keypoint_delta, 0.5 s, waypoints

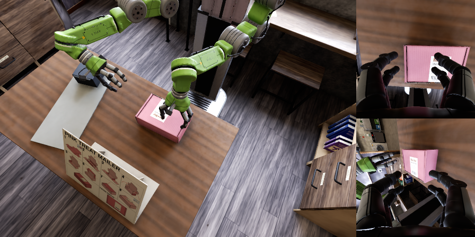R -244 677 514, 72 58 -37, -52 81 27, 57, tips 19 -37 147, 18 36 147, -18 36 147, -18 -36 147. L 7 707 361, -10 98 -19, -89 0 46, 76, tips 18 47 147, 18 -45 147, -18 -46 147, -18 46 147. Base. Camera 880, 3 89 46, 100 -3 0

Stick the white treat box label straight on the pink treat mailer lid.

R490491499517475490482528508t500484500i500517500m500517500r500483500 L591483465491500506514499494t500506500i500493500m500493500r500507500
